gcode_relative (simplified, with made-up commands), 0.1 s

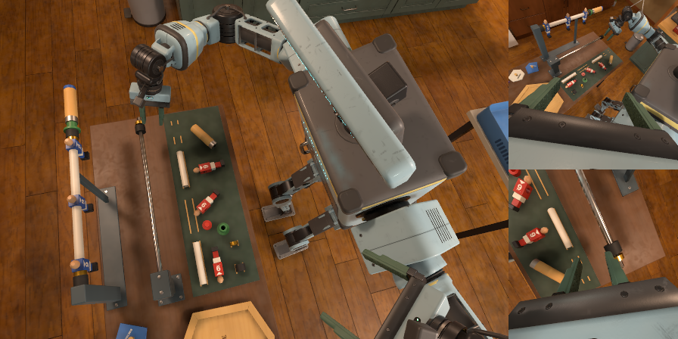R 518 -323 171, 20 28 -94, 95 -28 12, 41. L 252 292 557, 37 -65 -66, -83 -55 8, 110. Base. Camera 446 239 1075, -19 -32 -93, -95 31 9

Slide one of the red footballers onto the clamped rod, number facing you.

T1 G91 G1 X-10.7 Y9.8 Z-5.4 A-0.1 B1.4 C-5.2 S41.3
